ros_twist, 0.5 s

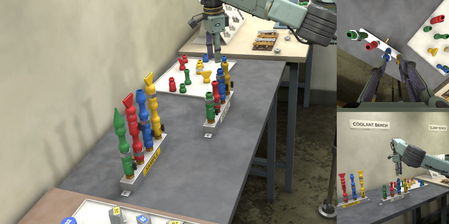R 616 124 191, 0 0 -100, 32 -95 0, 33. Base. Camera 540 1376 717, 18 -84 -50, -98 -14 -12

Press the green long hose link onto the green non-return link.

twist: {linear: {x: 0.123, y: -0.187, z: -0.065}, angular: {x: 0.00, y: 0.00, z: 0.00}}
gripper: {position: 0.033}
cmd_vel: {linear: {x: 0.000, y: 0.000}, angular: {z: 0.000}}
